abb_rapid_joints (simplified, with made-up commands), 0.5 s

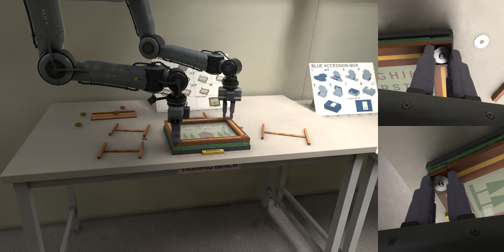R joints -3 1 -34 90 9 -87 10, 354 -49 62, 0 0 -100, -26 97 0, 20. L joints 10 2 3 75 -16 -85 -62, 483 258 62, 0 0 -100, 97 26 0, 20. Torso joints 638. Base. Camera 680 -946 485, -28 89 -37, 95 31 3
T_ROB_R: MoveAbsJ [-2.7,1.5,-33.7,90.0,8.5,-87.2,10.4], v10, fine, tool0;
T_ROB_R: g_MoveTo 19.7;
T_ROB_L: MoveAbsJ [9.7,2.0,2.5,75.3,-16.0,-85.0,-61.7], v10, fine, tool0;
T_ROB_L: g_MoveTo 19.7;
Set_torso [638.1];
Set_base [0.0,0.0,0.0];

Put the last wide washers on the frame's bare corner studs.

T_ROB_R: MoveAbsJ [-2.7,1.4,-33.7,89.7,8.5,-86.9,10.3], v10, fine, tool0;
T_ROB_R: g_MoveTo 33.6;
T_ROB_L: MoveAbsJ [9.7,2.1,2.5,75.1,-16.0,-84.7,-61.7], v10, fine, tool0;
T_ROB_L: g_MoveTo 33.6;
Set_base [0.0,-0.1,0.0];
